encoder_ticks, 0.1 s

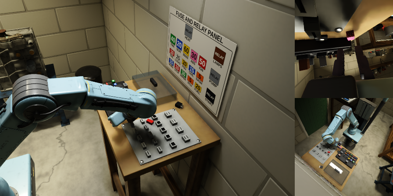R joints 14 39 15 82 -1 101 22, 576 77 895, -32 63 -70, -89 -46 0, 22. Torso joints 353. Base. Camera 425 -567 1509, 31 71 -63, 92 -40 0
2205,2490,2224,2983,2031,3200,2299,22,353,0,0,2048

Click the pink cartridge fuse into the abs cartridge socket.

2209,2489,2220,3014,2045,3171,2291,22,353,0,0,2048
